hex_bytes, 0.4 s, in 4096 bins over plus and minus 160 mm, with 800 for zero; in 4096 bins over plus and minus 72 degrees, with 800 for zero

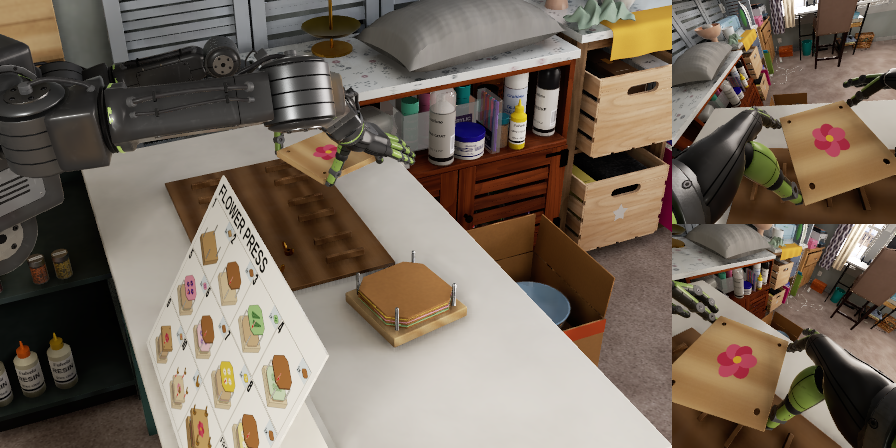R 8 771 1387, -21 94 26, 81 2 58, 96, tips 9 -12 122, 18 106 124, 4 153 102, -18 147 95, -39 125 83. L -89 766 1503, 29 89 -34, -73 -2 -68, 96, tips 9 11 123, 17 -106 124, 4 -131 114, -17 -144 98, -32 -103 103. Base. Camera 870, -2 54 84, 100 4 0

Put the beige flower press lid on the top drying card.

7EB8068007FE8047FF0008008008008008008008008008008008008008008008008107FD80C8027FC8010008008008008008008008008008008008008008008008005AA35B7A4
